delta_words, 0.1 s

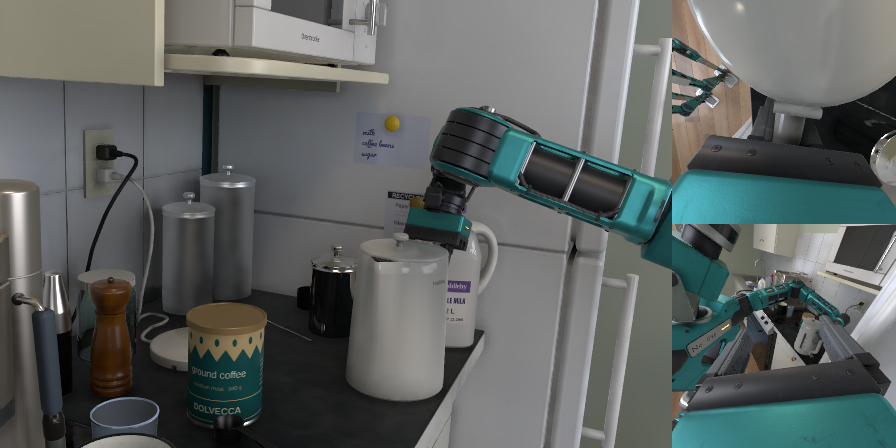R 646 3 1128, -80 7 -60, -58 -36 73, 94. L 159 311 1081, -20 93 -32, -85 0 53, 26. Camera 443, 1 20 98, 100 -6 0

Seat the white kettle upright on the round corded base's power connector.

R right 0 L left 1 up 15 near 3 close 26
